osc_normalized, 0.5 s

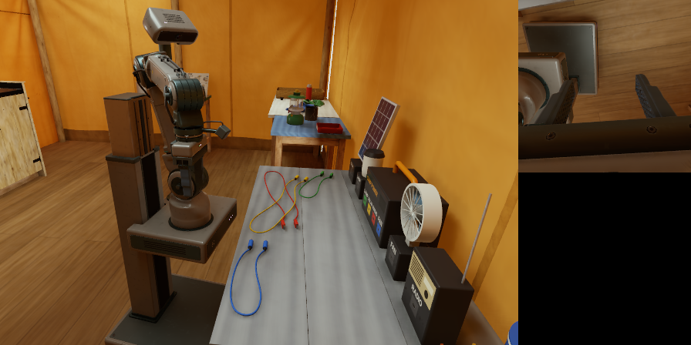R 216 -271 180, 2 0 -100, 8 -100 0, 70. Base. Camera 549 -934 511, -22 90 -37, 97 25 2

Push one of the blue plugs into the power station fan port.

[0.232, 0.031, -0.127, 0.039, -0.149, 0.515, 0.54, 0.000, 0.000, 0.000]
